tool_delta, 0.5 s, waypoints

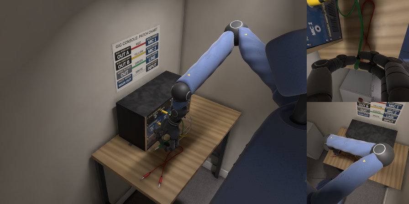R 58 941 932, -25 96 11, 70 26 -67, 5, tips 0 -15 158, 15 12 159, -15 12 159. Base. Camera 1861, 0 58 82, 100 -1 0

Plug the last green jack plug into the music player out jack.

R599482408529503546495t500518489i500485492m500485492 B500500500
